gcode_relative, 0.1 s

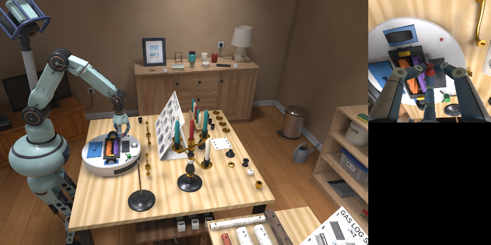R 458 -70 135, -3 2 -100, 76 -65 -4, 17, tips 0 -15 147, 15 9 147, -15 9 148. Base. Camera 560 -1471 1080, 17 83 -53, 98 -19 2

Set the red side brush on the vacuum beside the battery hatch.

G91 G1 X8.4 Y12.7 Z-2.4 A0.1 B0.0 C0.2 S3.0
